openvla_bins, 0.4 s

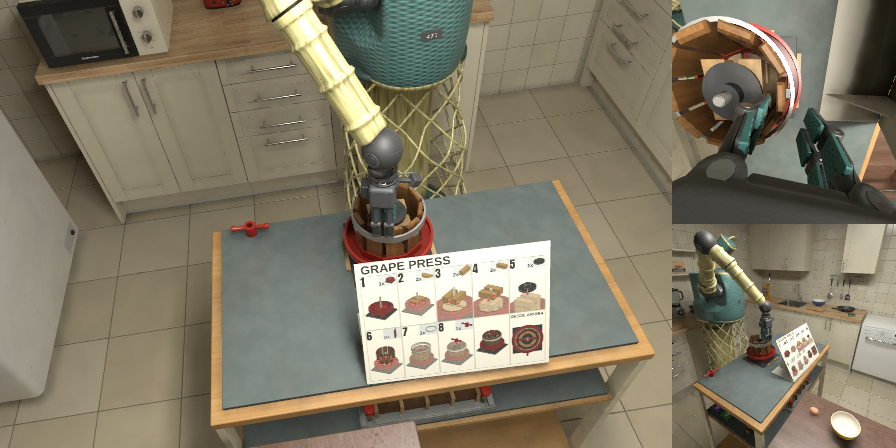R 114 -6 1345, 8 64 76, -16 77 -62, 47. Base. Camera 2110, -8 -65 -76

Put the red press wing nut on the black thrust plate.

128 129 131 130 131 131 108 128 128 128
